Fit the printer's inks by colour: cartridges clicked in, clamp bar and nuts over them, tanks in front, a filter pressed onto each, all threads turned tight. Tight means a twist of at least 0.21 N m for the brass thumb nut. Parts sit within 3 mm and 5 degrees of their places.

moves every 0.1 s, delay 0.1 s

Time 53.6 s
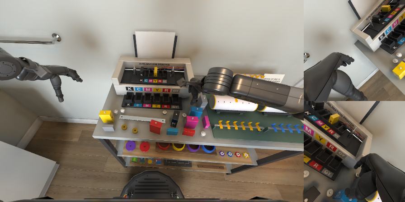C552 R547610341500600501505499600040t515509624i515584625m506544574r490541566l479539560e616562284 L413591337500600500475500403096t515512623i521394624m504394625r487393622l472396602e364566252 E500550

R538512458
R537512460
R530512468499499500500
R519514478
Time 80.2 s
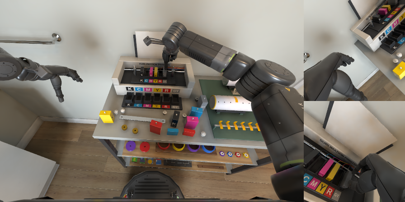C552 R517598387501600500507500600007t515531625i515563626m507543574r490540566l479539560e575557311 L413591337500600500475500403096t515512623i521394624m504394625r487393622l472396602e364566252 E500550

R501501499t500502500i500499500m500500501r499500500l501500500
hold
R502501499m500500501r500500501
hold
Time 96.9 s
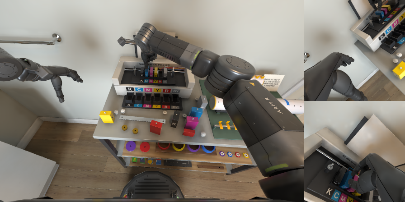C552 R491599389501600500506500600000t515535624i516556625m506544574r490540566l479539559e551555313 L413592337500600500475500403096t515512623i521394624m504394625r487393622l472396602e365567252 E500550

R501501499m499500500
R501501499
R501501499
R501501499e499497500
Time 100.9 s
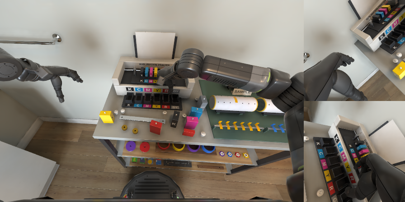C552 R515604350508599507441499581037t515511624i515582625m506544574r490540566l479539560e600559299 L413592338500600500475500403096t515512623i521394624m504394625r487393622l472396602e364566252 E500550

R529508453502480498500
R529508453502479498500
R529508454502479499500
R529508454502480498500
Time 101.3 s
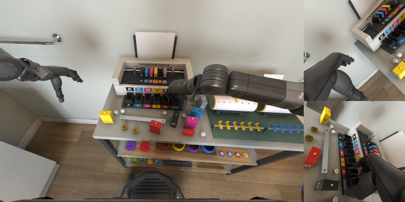C552 R526607332508599513421499561037t515511624i515582625m506544574r490540566l479539560e616559285 L413592338500600500475500403096t515512623i521394624m504394625r487393622l472396602e364567252 E500550

R530509454501480498500
R527511457501481498500
R523515462502481499500
R516519472502483499500
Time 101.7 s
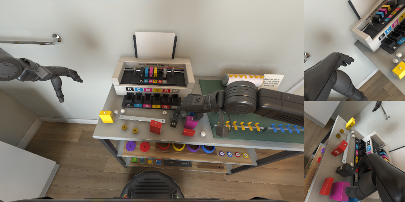C551 R537611315507598517408499538037t515511624i515582625m506544574r490540566l479539560e627558267 L413592338500600500475500403096t515512623i521394624m504394625r487393622l472396602e364567252 E500550

R508522484501487499500
R503519494500492499500
R500510499500496499500
hold
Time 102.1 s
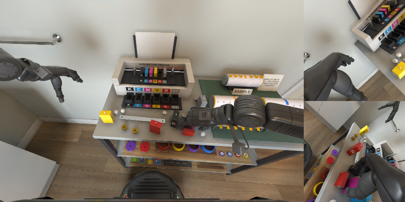C551 R541619307504598521402500521037t515511624i515582625m506544574r490540566l479539560e631559259 L413591338500600501475501403096t515512623i521394624m504394625r487393622l472396602e364567253 E500550

R500500500
hold
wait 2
R500500501
R500500502
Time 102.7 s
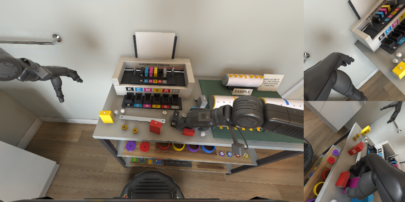C551 R541620307504598521402500519037t515511624i515582625m506544574r490540566l479539560e630559259 L413591338500600501475500403096t515512623i521394624m504394625r487393622l472396602e364567252 E500550

hold
hold
hold
R500507501
R500514502
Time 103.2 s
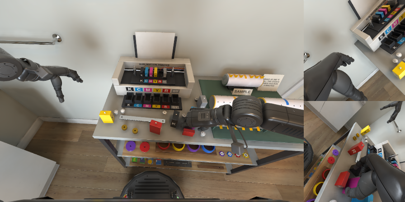C551 R541620307504598521402500519037t515511624i515582625m506544574r490540566l479539560e630559260 L413591338500600501475500403096t515512623i521394624m504394625r487393622l472396602e364567252 E500550

R501520502
R501521501
R500518500e499503503
R500514500
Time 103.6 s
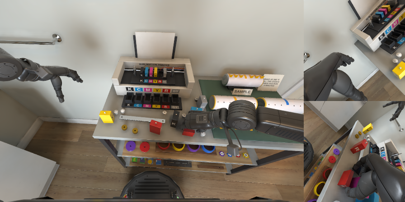C551 R541626308504598521402500519037t515511624i515582625m506544574r490540566l479539560e630562261 L413592338500600500475500403096t515512623i521394624m504394625r487393622l472396602e364567252 E500550

R500507500
hold
hold
hold
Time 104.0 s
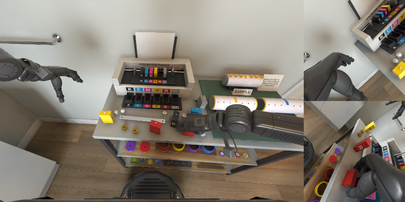C551 R540631308505598521402500519037t515511624i515582625m506544574r490540566l479539560e629562261 L413592338500600500475500403096t515512623i521394624m504394625r487393622l472396602e364567252 E500550

Rt500503500i500497500
Rt500506500i500495500
hold
Rt500504500i500495500
Rt501500500i500499500
Rt501506499i501492499m500500499r500501499l500500499
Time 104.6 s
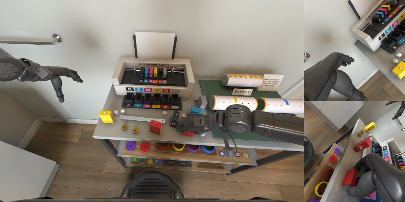C551 R540630308504598521402500519031t515515624i515578626m506544574r490540566l479539560e629562261 L413592338500600500475500403096t515512623i521394624m504394625r487393622l472396602e364567252 E500550

Rt501513498i501486498m500500497r500500497l501500497
Rt501518497i502483497
R501498500500501501500m500500497r500500497
R501488500500502501500t501518497i502482497m500500497r500500497l501500497
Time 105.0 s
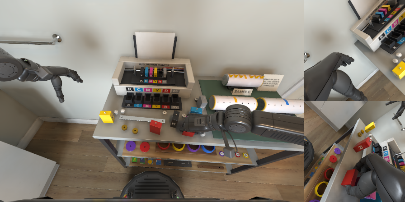C551 R540630308504598521402500519029t515517624i515576625m506544571r491540563l479539557e629562261 L413592338500600500475500403096t515512623i521394624m504394625r487393622l472396602e364567252 E500550

R500476501500504500500t500518497m500500497
R500460503500509500500m500500497r500500497
R499452506500515500500t501518497m500500497r499500497l500500498
R495453515500519500500
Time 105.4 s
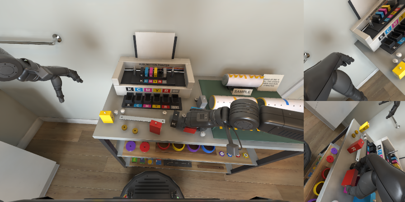C551 R541620308506598520404500528029t515517624i516576626m506544568r491540560l480539554e630560260 L413592338500600500475500403096t515512623i521394624m504394625r487393622l472396602e364567252 E500550

R490462527500520500500m500500497r499501498l500501498
R484473540500520500500
R481480550500520500500m500500497r500501499l500501499e474498549
R479484554500520500500
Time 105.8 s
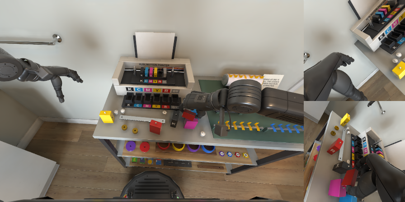C551 R536606320511598518415500552029t515517624i516576626m506544565r490540558l479540552e627558269 L413592338500600501475500403096t515512623i521394624m504394625r487393622l472396602e364567253 E500550

R479484554500520500500m500501498r500501499l500501499
R479484553500520500500
R480484553501520500500
R480485552501520500500r500501499l500501499e460493537
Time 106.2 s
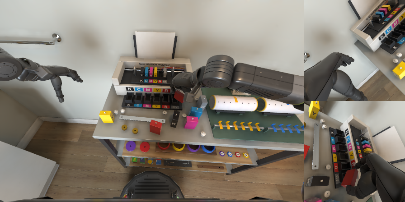C552 R528600341515598513432501573029t515517624i516576626m506545562r490541557l478541552e614557287 L413591338500600500475500403096t515512623i521394624m504394625r487393622l472396602e364566252 E500550

R481485552501520500500e458491534
R481485552501521500500e457490531
R482486551501521500500t502518497r500502499
R482485551501521500500
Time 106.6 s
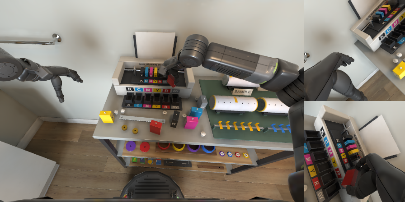C552 R521594361518598509455500589029t515517624i516576626m506545562r490542556l478542551e598554301 L413592338500600500475500403096t515512623i521394624m504394625r487393622l472396602e364566252 E500550

R482486550500520500500
R482487550501520500500
R484492546501520500500
R489506534501520500500
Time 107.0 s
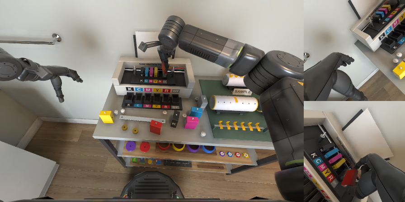C552 R513589381520598503481501598029t515517624i516576626m506545562r490543555l478542551e577550310 L413592337500600500475500403096t515512623i521394624m504394625r487393622l472396602e364566252 E500550

R494521521501519500500e463504506
R499529509501515500500
R501526503501510500500
R502516500501505500500
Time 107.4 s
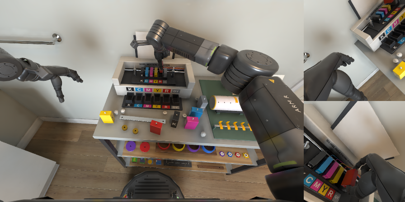C552 R511597388520598499504500600029t515517624i516576626m506545562r490543555l478542551e562551313 L413592337500600500475500403096t515512623i521394624m504394625r487393622l472396602e365566252 E500550

hold
hold
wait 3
R502499498
hold
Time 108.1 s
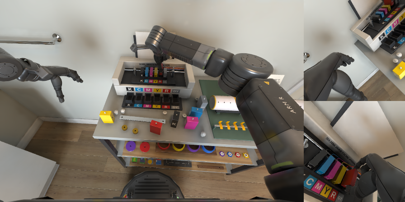C552 R511600389520598499507499600029t515517624i516576626m506545562r490543555l478542551e561554313 L413592337500600500475500403096t515512623i521394624m504394625r487393622l472396602e365567252 E500550

R502499498
hold
hold
R501499498499500500500
R500502498
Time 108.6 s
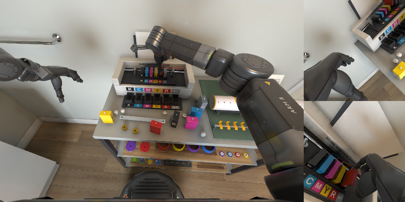C552 R511600388520598499507500600029t515517624i516576626m506545562r490543555l478542551e561554313 L413592337500600500475500403096t515512623i521394624m504394625r487393622l472396602e365567252 E500550

R499504498499500500500
R499505499499500500500
R500504499
R501504499
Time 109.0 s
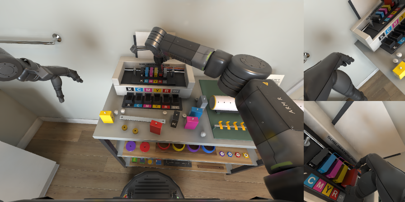C552 R510602388520598497507501600029t515517624i516576626m506545562r490543555l478542551e561555313 L413592337500600500475500403096t515512623i521394624m504394625r487393622l472396602e365567252 E500550

R501505498
R501505498
R501505499
R501506499
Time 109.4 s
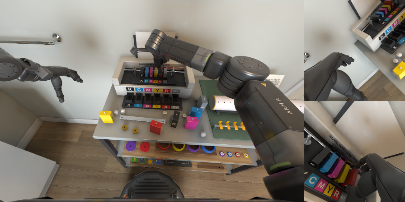C552 R510604388520598497507501600029t515517624i516576626m506545562r490543555l478542551e560556313 L413592337500600500475500403096t515512623i521394624m504394625r487393622l472396602e365567252 E500550

R501507499
R501509499
R502509499
hold
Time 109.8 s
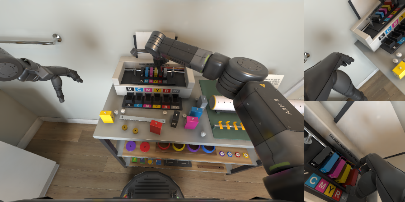C551 R510605388520598498507501600029t515517624i515576626m506545562r490543555l478542551e560557314 L413592338500600500475500403096t515512623i521394624m504394625r487393622l472396602e365567253 E500550

R502505498t503518497
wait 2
R501504499t503513498i501487498
R501502499t501505500i500495500
R502501499t500499500i500501500
R502499498500500502500t500499500i500501500
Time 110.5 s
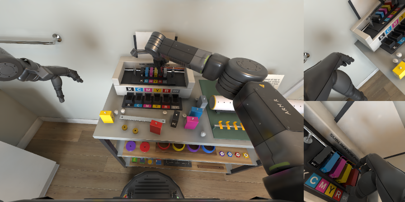C551 R510605388520598497507501600030t515516624i515577626m506545562r490543555l478542551e560557314 L413592338500600500475500403096t515512623i521394624m504394625r487393622l472396602e365567252 E500550

R503495498500500504500t500498500i500502500
R503489498501500507500t500498500i500502500
R503482498501501510500t500496500i500504500m500499502r500499501l500499501
R503479498501500512500m500499506r500499502
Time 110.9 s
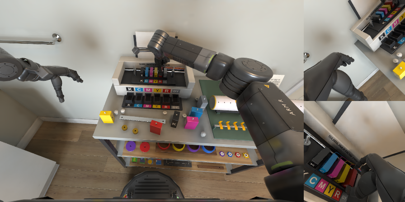C552 R511603388514599498507501600033t514514624i515580626m506545562r490543555l478542551e563557313 L413592337500600500475500403096t515512623i521394624m504394625r487393622l472396602e365567252 E500550

R503481499501500511500i500502500r500498506l501498505
R503485499501500508500m500500506r500499504l501499504
R501492499501500505500m500500506r500498507l501499506
R501496499m500500505l500499504
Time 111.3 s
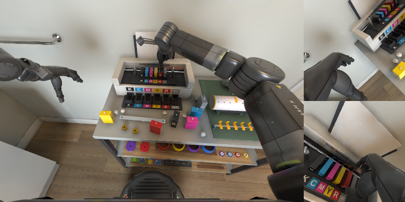C552 R511597388501600499507501600037t514511624i515582626m506544569r490541560l479540555e569556312 L413592337500600500475500403096t515512623i521394624m504394625r487393622l472396602e364566252 E500550

Rm500500504r500499505l500499504
Rl500500502
hold
Rt500506500i500495500
R501500499t500511500i500489500
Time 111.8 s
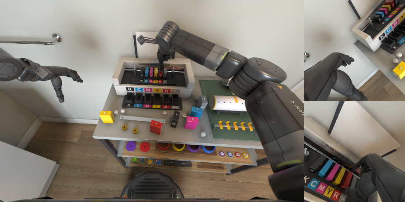C552 R511597388500600500507500600037t515511624i515582626m506544574r490540566l479539559e570556312 L413592337500600500475500403096t515512623i521394624m504394625r487393622l472396602e365566252 E500550

R501501499t500512500i500488500
R501502499t500511500i500487500
Rt500509500i500487500
R501501499t500509500i500493499
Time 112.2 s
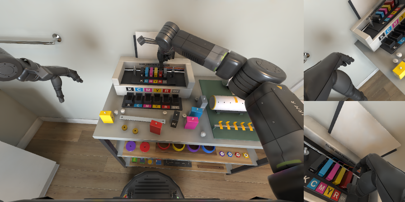C552 R511597388500600500507500600020t515523624i515570626m506544574r490540566l479539559e570556312 L413592337500600500475500403096t515512623i521394624m504394625r487393622l472396602e365566252 E500550

R501501499t500503500
R501501499t501512496i502485495m500500499r500500499l500500499
R501501499t500501500i500499500m500499500r499500500l500499500
R501501499t501506499i501496499
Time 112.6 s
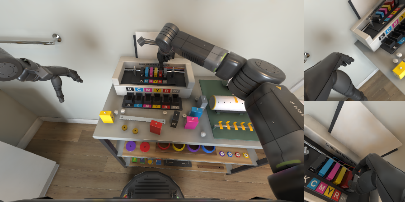C552 R511598388500600500507500600006t515531624i516560624m506544574r490540566l479539559e570557312 L413592337500600500475500403096t515512623i521394624m504394625r487393622l472396602e365566252 E500550

R501501499t502522492i503483492m500500498r500500498l501500499
R501501499t500500501i499503501m500501500r500500501l501500500
Rt501510497i500491497m500500499r500500499l500501499e500498500
R501501499t500492503i497509503m500500502r500500501l500500501
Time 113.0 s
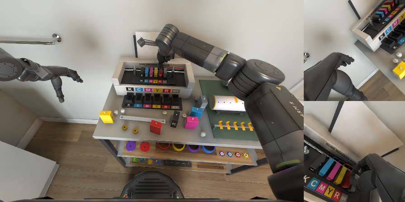C552 R511599388500600500507500600000t516541622i520552622m506544573r490540565l479539559e570557312 L413592337500600500475500403096t515512623i521394624m504394625r487393622l472396602e365566252 E500550

R501500499t500493502i498507502
R501501499m500500501
R501502499
R501503499
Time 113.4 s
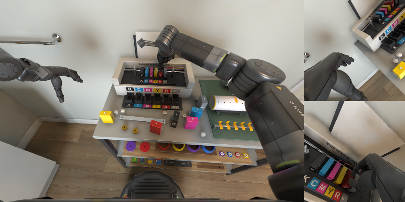C552 R511600388500600500507500600003t515534624i516560625m506544574r490540566l479539559e570557312 L413592337500600500475500403096t515512623i521394624m504394625r487393622l472396602e365566252 E500550

R501504499
R501506499
R502508499
R502510499
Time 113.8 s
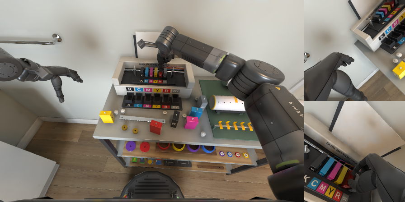C551 R510601388500600500507500600004t515533624i516560625m506544574r490540566l479539559e570558312 L413592338500600501475500403096t515512623i521394624m504394625r487393622l472396602e365567252 E500550

R503512499t499500500
R504514499499500499500
R505516499t499501500i499501501
R505519499i499502501
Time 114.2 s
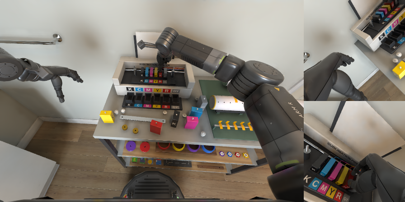C551 R510601388499600501507499600005t516532625i516559625m506544574r490540566l479539559e570558313 L413592338500600501475501403096t515512623i521394624m504394625r487393622l472396602e365567253 E500550

R505521499t498502500
R505521500
R504522500i499502501
R504524500
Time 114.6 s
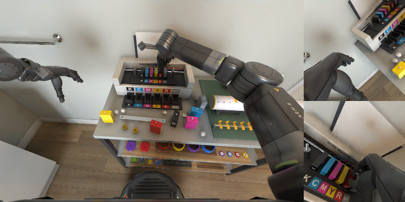C551 R510602389499600501506499600003t515534624i516560625m506544574r490540566l479539559e570559313 L413591338500600501475501403096t515512623i521394624m504394625r487393622l472396602e365567253 E500550

R504527500i499502501
R501502503499500500500
R501502503499500500500
Rt498499500i499503500
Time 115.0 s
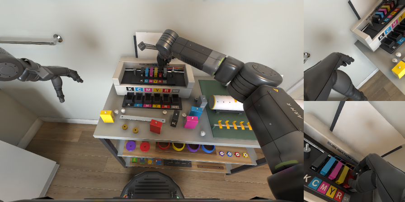C551 R510602389499600501506499600003t515534624i515560626m506544574r490540566l479539559e570559313 L413592338500600501475501403096t515512623i521394624m504394625r487393622l472396602e365567254 E500550

Rt500499500
hold
Rt501501500
R501499499t502500500
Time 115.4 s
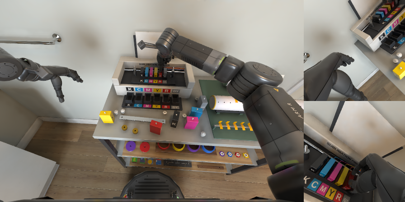C552 R510602389499600501506499600005t514533624i515562626m506544574r490540566l479539559e570559312 L413592338500600500475500403096t515512623i521394624m504394625r487393622l472396602e365567252 E500550

Rt502500500
hold
Ri499500500
hold
